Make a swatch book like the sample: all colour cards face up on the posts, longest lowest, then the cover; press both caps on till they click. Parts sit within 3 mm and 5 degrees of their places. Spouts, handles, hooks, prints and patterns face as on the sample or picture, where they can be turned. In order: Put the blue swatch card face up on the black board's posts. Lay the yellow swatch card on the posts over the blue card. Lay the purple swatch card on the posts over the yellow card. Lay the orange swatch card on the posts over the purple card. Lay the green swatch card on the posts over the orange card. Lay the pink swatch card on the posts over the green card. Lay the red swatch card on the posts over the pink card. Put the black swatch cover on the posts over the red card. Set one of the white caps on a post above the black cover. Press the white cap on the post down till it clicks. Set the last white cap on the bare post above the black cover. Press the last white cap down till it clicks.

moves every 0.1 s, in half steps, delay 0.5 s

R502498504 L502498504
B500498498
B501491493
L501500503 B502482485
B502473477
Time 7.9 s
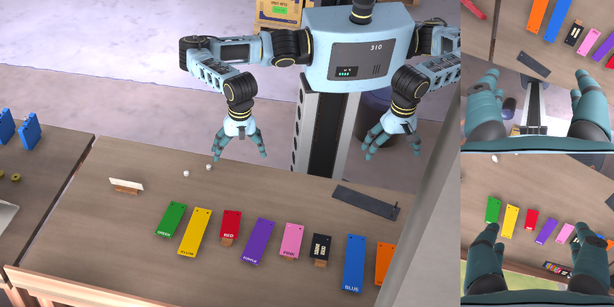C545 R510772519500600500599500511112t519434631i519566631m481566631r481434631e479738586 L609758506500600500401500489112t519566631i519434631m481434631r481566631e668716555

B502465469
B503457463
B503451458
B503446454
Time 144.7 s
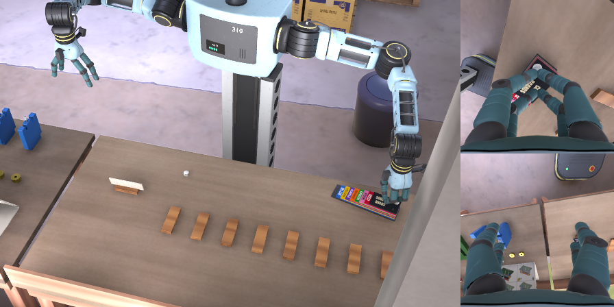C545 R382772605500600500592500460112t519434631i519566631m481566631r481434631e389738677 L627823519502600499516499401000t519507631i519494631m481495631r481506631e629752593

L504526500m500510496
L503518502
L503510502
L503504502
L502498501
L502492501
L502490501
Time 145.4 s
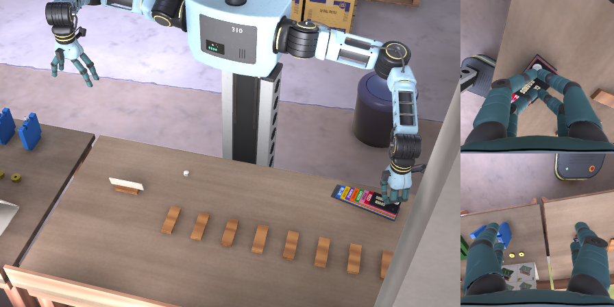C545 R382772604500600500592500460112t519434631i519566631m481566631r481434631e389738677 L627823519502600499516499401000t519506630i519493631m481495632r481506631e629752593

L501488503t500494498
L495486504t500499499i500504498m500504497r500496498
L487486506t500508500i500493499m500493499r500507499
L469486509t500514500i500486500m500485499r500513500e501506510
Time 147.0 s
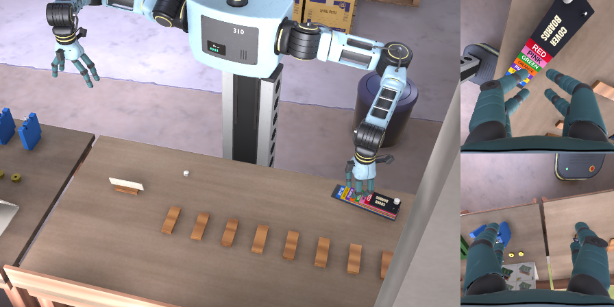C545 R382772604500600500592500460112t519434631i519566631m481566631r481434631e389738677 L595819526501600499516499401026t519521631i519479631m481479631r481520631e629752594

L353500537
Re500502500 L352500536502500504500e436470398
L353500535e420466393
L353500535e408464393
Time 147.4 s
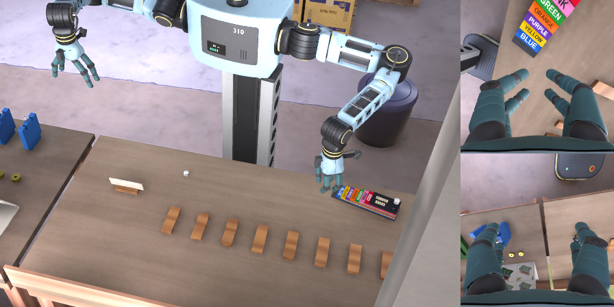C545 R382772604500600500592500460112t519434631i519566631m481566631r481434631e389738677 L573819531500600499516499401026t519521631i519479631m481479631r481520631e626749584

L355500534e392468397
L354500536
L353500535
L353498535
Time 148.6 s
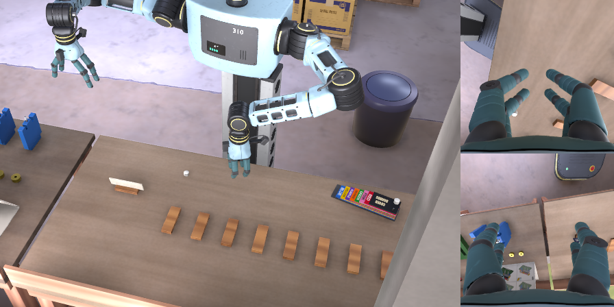C545 R382772604500600500592500460112t519434631i519566631m481566631r481434631e389738677 L505819547500600500517500401026t519521631i519479631m481479631r481520631e578739545

L382534529500500504500
L408540524
L433542518
L458538512
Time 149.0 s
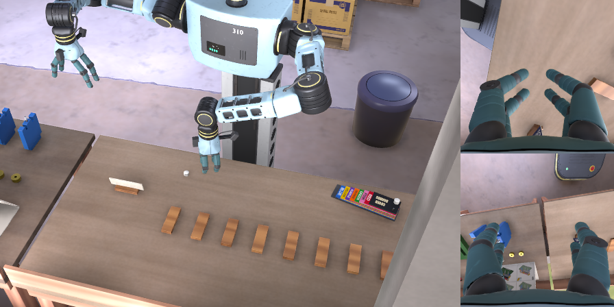C545 R382772604500600500592500460112t519434631i519566631m481566631r481434631e389739677 L483820552500600501516500401026t519521631i519479631m481479631r481520631e555741544

L478530505
L492518502
L499510502
hold
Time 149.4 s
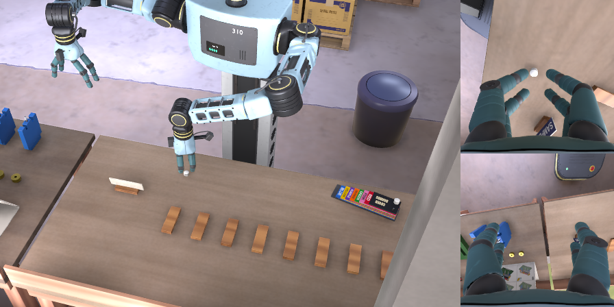C545 R382772604500600500592500460112t519434631i519566631m481566631r481434631e389738677 L467826556499600501516501401026t519521631i519479631m481479631r481520631e540746547

hold
hold
hold
hold
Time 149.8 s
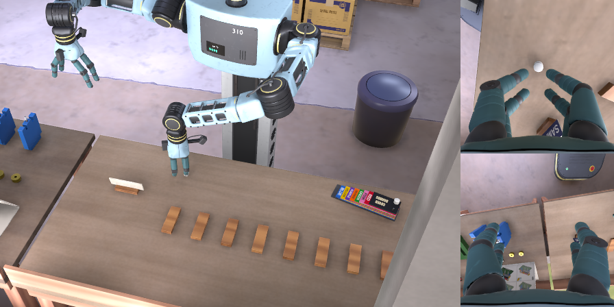C545 R382772604500600500592500460112t519434631i519566631m481566631r481434631e389738677 L464830557499600501516501401026t519521631i519479631m481479631r481520631e537749548

L504498500
hold
hold
hold
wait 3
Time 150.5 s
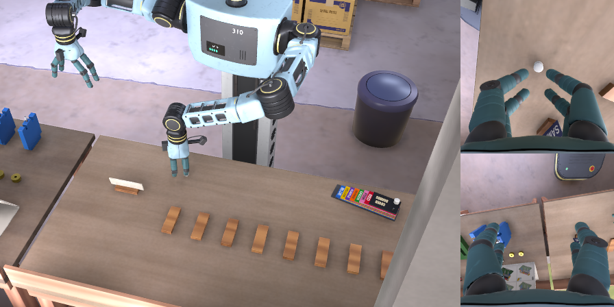C545 R382772604500600500592500460112t519434631i519566631m481566631r481434631e389738677 L464830557498600500516501401026t519521631i519479631m481479631r481520631e537749548

hold
L504506500
L505514499
L505520499
L504522500
L503522502
L503518502
L502512501
hold
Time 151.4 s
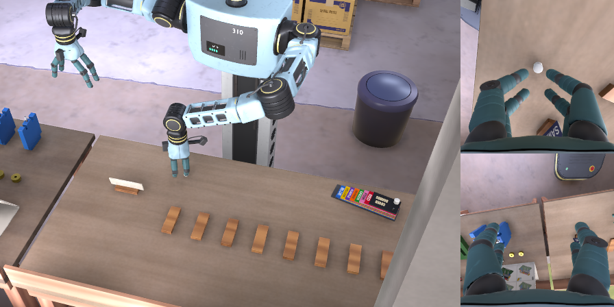C545 R382772604500600500592500460112t519434631i519566631m481566631r481434631e389738677 L464831557498600500516501401026t519521631i519479631m481479631r481520631e537750548

hold
Lt500496500i500505500m500504500r500495500
hold
Lt500496500m500504500r500495500
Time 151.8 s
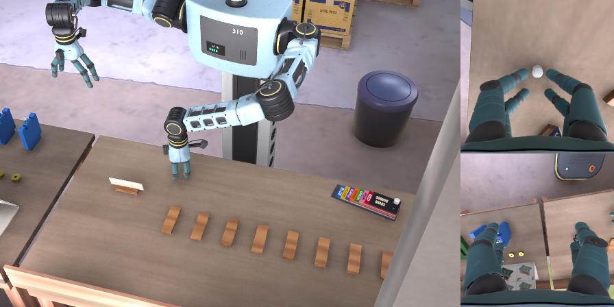C545 R382772604500600500592500460112t519434631i519566631m481566631r481434631e389738677 L464834557498600501516501401026t519521631i519479631m481479631r481520631e536752549

Lt500496500i500505500m500504500r500496500
Lt500498500i500504499m500503499r500497499
Li500504499m500503499r500497499
Lt500498499i500504499m500503499r500497499
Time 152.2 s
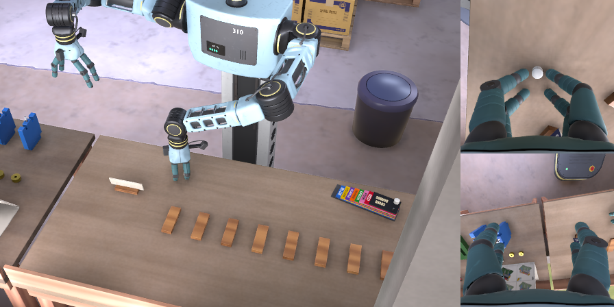C545 R382772604500600500592500460112t519434631i519566631m481566631r481434631e389738677 L464835557499600500516501401021t519519631i519481631m481481631r481518631e536752549

hold
Lt500499500
hold
hold
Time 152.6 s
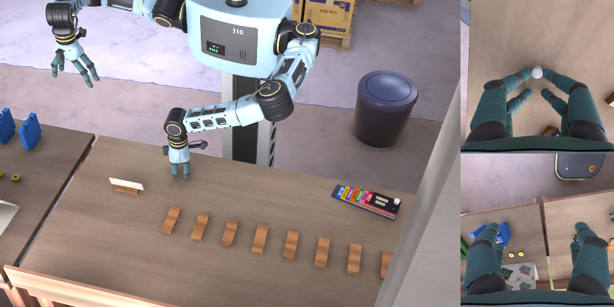C545 R382772604500600500592500460112t519434631i519566631m481566631r481434631e389738677 L464835557499600500516501401015t519515631i519485631m481485630r481514631e536752549

L504488500
L504474500
L507452500
L515434498
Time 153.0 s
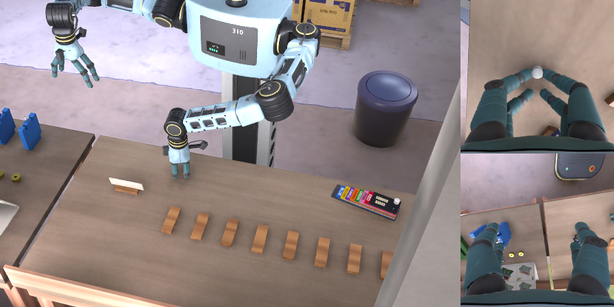C545 R382772604500600500592500460112t519434631i519566631m481566631r481434631e389738677 L464835557498600500516501401014t519515631i519485631m481487630r481512630e536752549

L535426493
L555426487
L586444477e585456479
L611464471
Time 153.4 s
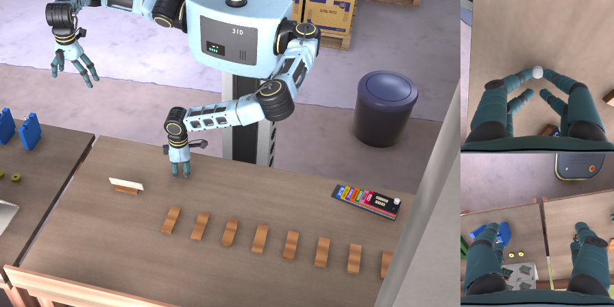C545 R382772604500600500592500460112t519434631i519566631m481566631r481434631e389738677 L464832556498600500516501401014t519516631i519485631m481487630r481512630e537750548

L631482465
L642492462
L649498462
L652500461
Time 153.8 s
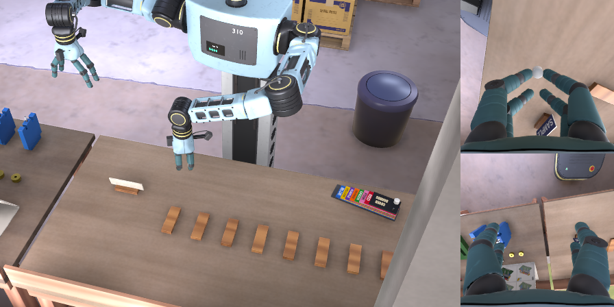C545 R382772604500600500592500460112t519434631i519566631m481566631r481434631e389738677 L471821554498600500516500401014t519516631i519485631m481487630r481512630e545744545

L654500462
L655500461e642498540
L655500461e633500550
L653502460
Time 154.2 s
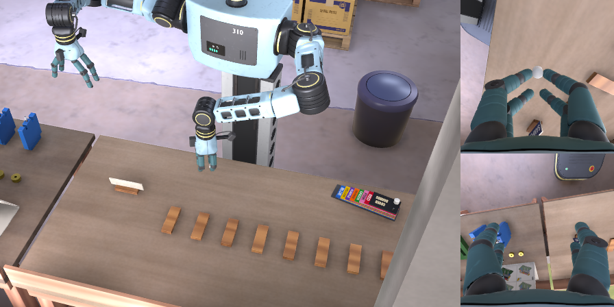C545 R382772604500600500592500460112t519434631i519566631m481566631r481434631e389739677 L491819548497600500516500401014t519516631i519485631m481487630r481512630e566740543

L653502460
L653502460
L655502461
L655500461
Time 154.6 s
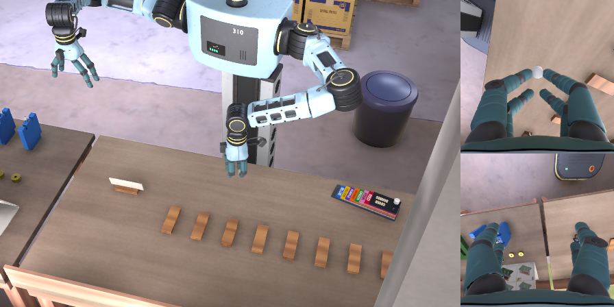C545 R382772604500600500592500460112t519434631i519566631m481566631r481434631e389739677 L514818542497600500516501401014t519516631i519485631m481487630r481512630e588740548

L654500462
L655500461
L653502460
L655502461
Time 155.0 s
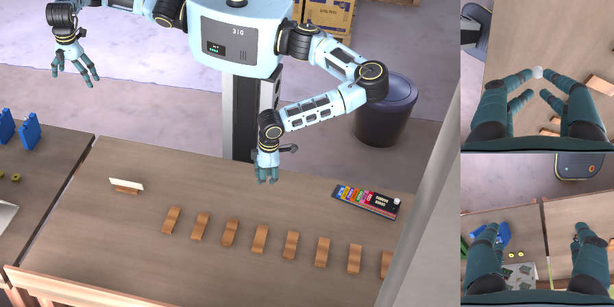C545 R382772604500600500592500460112t519434631i519566631m481566631r481434631e389739677 L537819535497600500516501401014t519516631i519485631m481487630r481512630e608742560

L655502461
L655502461500500496500
L655500461
L655502461
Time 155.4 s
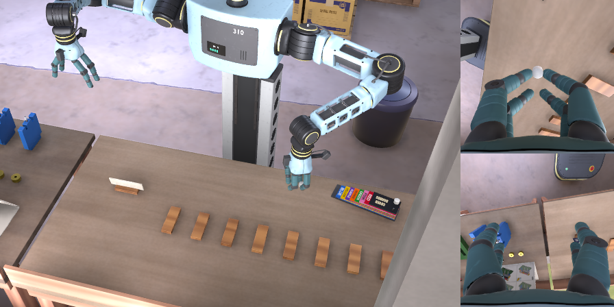C545 R382772604500600500592500460112t519434631i519566631m481566631r481434631e389739677 L560818528497600501516501401014t519516631i519485631m481487630r481512630e621747574

L655502461
L652504461e504508516
L639508463
L624512470
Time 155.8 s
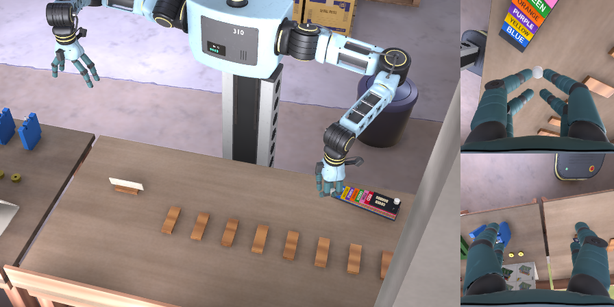C545 R382772604500600500592500460112t519434631i519566631m481566631r481434631e389739677 L583819521498600501516501401014t519516631i519485631m481487630r481512630e626749584

L598514478
L573514484t500498499r500499500
L546512490
L525510494
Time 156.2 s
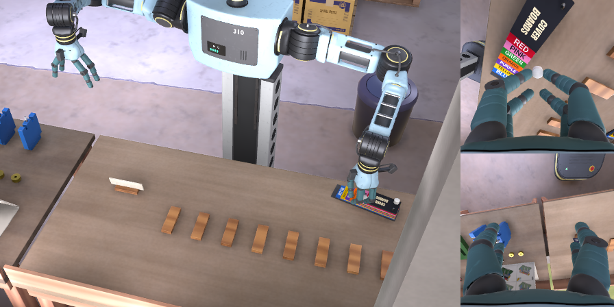C545 R383772604500600500592500460112t519434631i519566631m481566631r481434631e389739677 L606819515498600501516501401014t519516631i519485631m481487630r481512630e627750587

hold
L504502500498500499500
hold
hold
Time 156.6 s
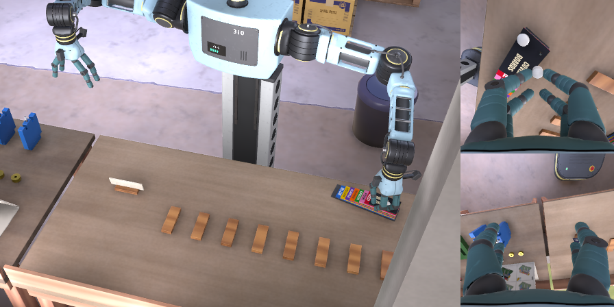C545 R383772603500600500592500460112t519434631i519566631m481566631r481434631e389739677 L619821511498600501516501401014t519515631i519485631m481487630r481511630e626750585

hold
hold
hold
L498498503
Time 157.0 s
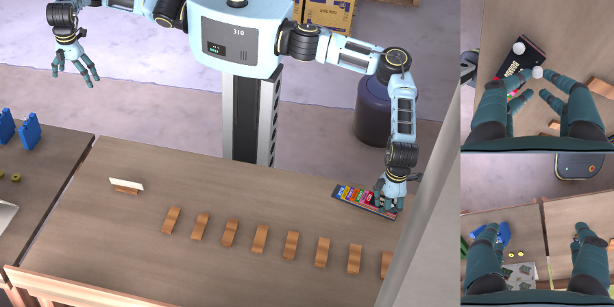C545 R383772603500600500592500460112t519434631i519566631m481566631r481434631e389739677 L620822511499600501516501401014t519515630i519485631m481487630r481511630e626750585

hold
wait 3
L499500502
hold
hold
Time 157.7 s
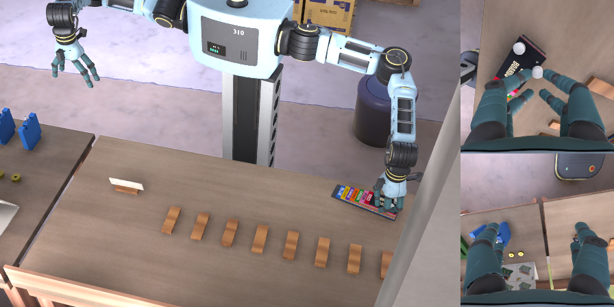C545 R383772603500600500592500460112t519434631i519566631m481566631r481434631e389739677 L620822511499600500516501401014t519515630i519485631m481487630r481511630e626750585

L505500503
L509500505
L513502506
L515502507
L513504506
L510506503
L505506503
L502508501
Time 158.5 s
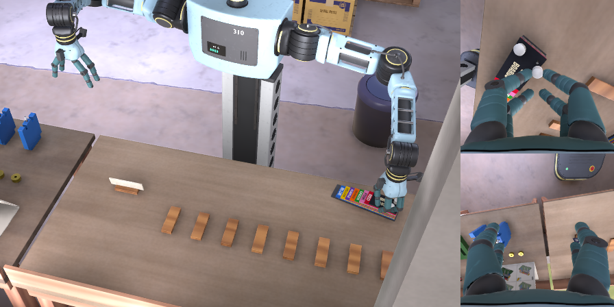C545 R383772603500600500592500460112t519434631i519566631m481566631r481434631e389739677 L621823511499600500516501401014t519515630i519485631m481487630r481511630e626750585

L501508503
L501508503
L501508503
L499508502
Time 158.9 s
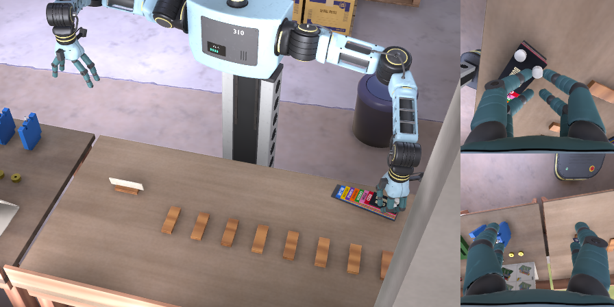C545 R383772604500600500592500460112t519434631i519566631m481566631r481434631e389739677 L622823512499600500516501401014t519515630i519485631m481487630r481511630e627750586

hold
L499502502
hold
hold
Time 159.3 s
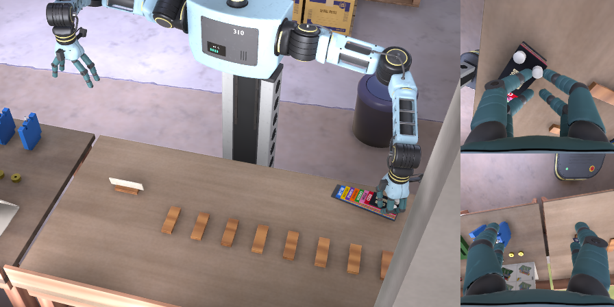C545 R383772603500600500592500460112t519434631i519566631m481566631r481434631e389739677 L623825512499600500516501401014t519515630i519485631m481487630r481511630e626750585

Lt500499500i500501500
Lt500499500i500499500
Lt500502500i500498500m500498500r500502500
Li500498500
Lt500502500r500502500
Li500499500m500498500r500504500
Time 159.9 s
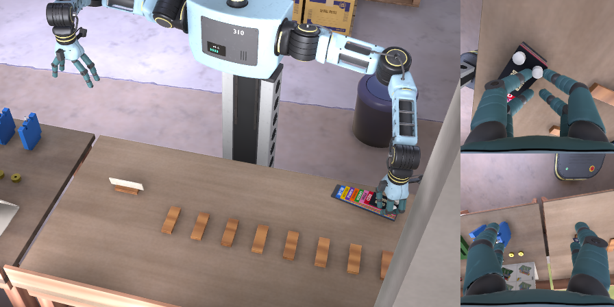C545 R383772603500600500592500460112t519434631i519566631m481566631r481434631e389739677 L622826512499600500516501401016t519516631i519484631m481486630r481512630e626750585

L501494503i500499500m500498501r500505501
L501488503i500499500m500497501
L502482501t500501501i500499500r500503501
L502480501
L501480503t500499500i500503500m500502500r500498500
L501484503t500495498i500508498m500507498r500492498
Lt500498499i500502499m500501499r500498499
Lt500496499i500505498m500505498r500494498
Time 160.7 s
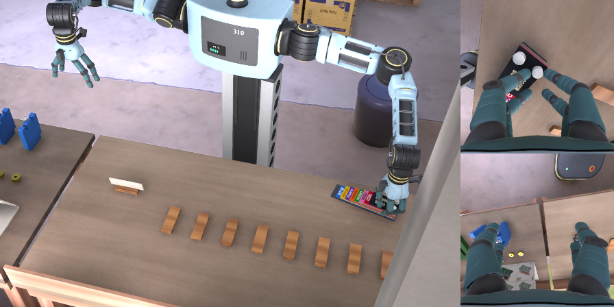C545 R383772603500600500592500460112t519434631i519566631m481566631r481434631e389739677 L623825512499600500516501401019t519517631i519482631m481483631r481517631e627750586

Lt500501500i500501500m500500501r500500501
Lt500498500i500505499m500505499r500495499
Lt500498501i500501501m500501501r500498501
Li500502501m500502501r500497501
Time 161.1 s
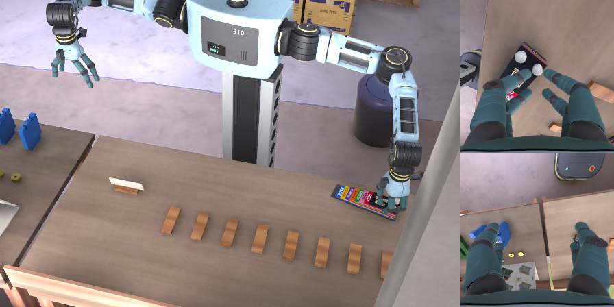C545 R383772603500600500592500460112t519434631i519566631m481566631r481434631e389739677 L623822512499600500516500401013t519515630i519486630m481486630r481514630e627750586

Lt500497501i500501502m500501502
Lt500496500i500503501m500502501r500497501
L499498502t500495500i500504500m500504500r500496500
Lt500495500i500505500m500505500r500495500
Lt500495500i500505500m500505500
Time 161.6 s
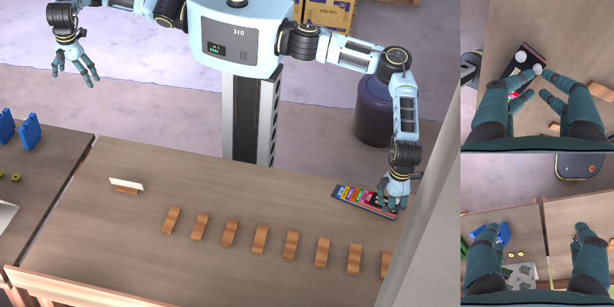C545 R383772603500600500592500460112t519434631i519566631m481566631r481434631e389739677 L623822512499600500516501401008t519513630i519489630m481489630r481510630e627750586

Lt500499500i500501500m500501500r500498500
L501504503t500495498i500507497m500507497r500492497
L501508503r500493497
L501514503
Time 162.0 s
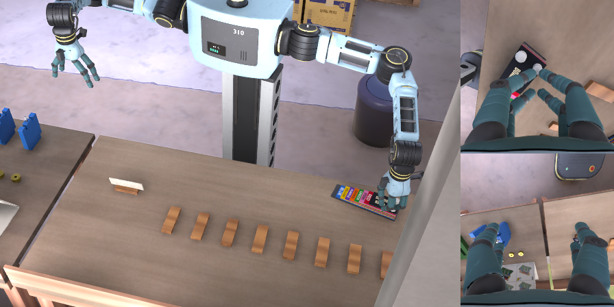C545 R383772603500600500592500460112t519434631i519566631m481566631r481434631e389739677 L623822512499600500516501401000t519508631i519492631m481491631r481507631e627750586

L499518502m500506498
L501524503t500494498i500510496m500509496r500490496
L502528501i500510496
L503532502
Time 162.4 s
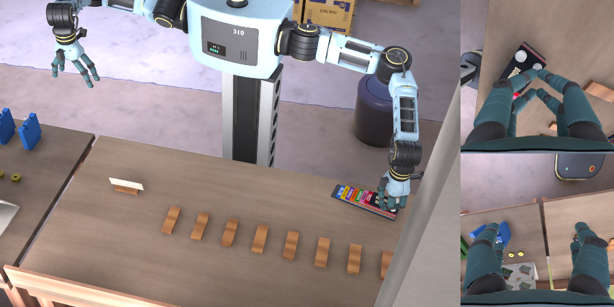C545 R383772603500600500592500460112t519434631i519566631m481566631r481434631e389739677 L623822512499600500516501401000t519506631i519494631m481493631r481505631e627750586

L503536502
hold
L505506496500500500500
R506498494
